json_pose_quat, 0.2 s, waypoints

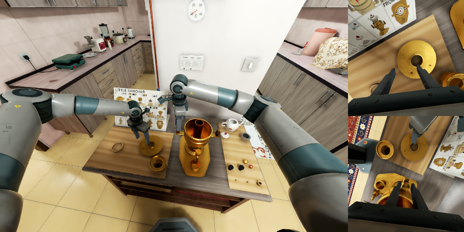R 592 -45 1014, 0 0 -100, 100 7 0, 34. L 612 185 872, 0 0 -100, -51 -86 0, 74. Camera 140 -2 1516, 73 -3 -68, -4 -100 0
{"right": {"position": [0.592, -0.045, 1.014], "rotation": [0.000, 0.683, 0.730, -0.002], "gripper": 0.034}, "left": {"position": [0.612, 0.185, 0.872], "rotation": [0.001, 0.965, -0.262, 0.001], "gripper": 0.074}}

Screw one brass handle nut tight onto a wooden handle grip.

{"right": {"position": [0.591, -0.045, 1.014], "rotation": [0.000, 0.688, 0.726, -0.002], "gripper": 0.035}, "left": {"rotation": [0.000, 0.965, -0.262, 0.000]}}
